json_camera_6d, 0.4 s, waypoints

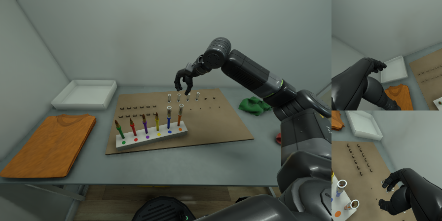R 82 -95 564, 0 69 72, -63 -56 54, 29, tips 15 25 125, 24 69 125, 6 69 125, -10 41 64, -21 40 58. L -296 -259 249, -1 69 72, 29 69 -66, 96, tips 15 12 123, 21 -106 124, 4 -106 125, -13 -107 122, -28 -104 102. Base. Head -17 44. Camera 1377, 1 -69 -72
{"right": {"position": [0.082, -0.095, 0.564], "rotation": [-0.773, 0.456, -0.441, -0.634, -0.558, 0.536], "gripper": 0.029, "thumb": [0.015, 0.025, 0.125], "index": [0.024, 0.069, 0.125], "middle": [0.006, 0.069, 0.125], "ring": [-0.010, 0.041, 0.064], "little": [-0.021, 0.040, 0.058]}, "left": {"position": [-0.296, -0.259, 0.249], "rotation": [0.956, -0.204, 0.212, 0.294, 0.692, -0.660], "gripper": 0.096, "thumb": [0.015, 0.012, 0.123], "index": [0.021, -0.106, 0.124], "middle": [0.004, -0.106, 0.125], "ring": [-0.013, -0.107, 0.122], "little": [-0.028, -0.104, 0.102]}, "base": [0.000, 0.000, 0.000], "head": [-0.298, 0.763]}

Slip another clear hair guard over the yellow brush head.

{"right": {"position": [0.162, -0.124, 0.687], "rotation": [-0.889, 0.330, -0.318, -0.458, -0.647, 0.610], "gripper": 0.028, "thumb": [0.015, 0.025, 0.125], "index": [0.024, 0.069, 0.125], "middle": [0.006, 0.069, 0.125], "ring": [-0.010, 0.040, 0.065], "little": [-0.022, 0.040, 0.059]}, "left": {"position": [-0.296, -0.259, 0.250], "rotation": [0.956, -0.204, 0.212, 0.294, 0.691, -0.660], "gripper": 0.096, "thumb": [0.015, 0.012, 0.123], "index": [0.021, -0.106, 0.124], "middle": [0.004, -0.106, 0.125], "ring": [-0.013, -0.107, 0.122], "little": [-0.028, -0.104, 0.102]}, "base": [0.000, 0.000, 0.000], "head": [-0.299, 0.763]}
